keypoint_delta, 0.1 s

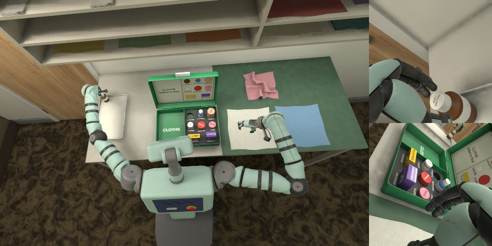R 266 1027 390, 0 100 0, -91 0 42, 48, tips 13 9 104, 18 69 106, 3 70 105. L -657 1116 713, 0 100 0, 45 0 -89, 36, tips 13 -15 104, 18 -64 105, 3 -64 105. Base. Camera 1209, -7 92 39, 100 7 0

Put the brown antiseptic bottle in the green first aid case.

R500500500504500498496500502t500500500i500500500m500500500 L500508500497500505501499497t500500500i500499500 B500500500
